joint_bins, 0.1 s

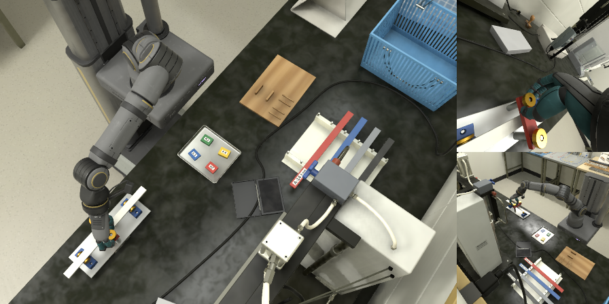R joints 15 41 -68 86 62 49 -40, 341 -461 55, -1 2 -100, 56 -83 -2, 24, tips 13 21 104, 20 59 105, 5 57 105. Torso joints 518. Base. Camera 726 -456 1222, -23 29 -93, 79 61 0

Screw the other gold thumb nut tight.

152 135 144 106 132 156 96 77 128 128 128 128 128 128 128 128 128 128 128 128 128
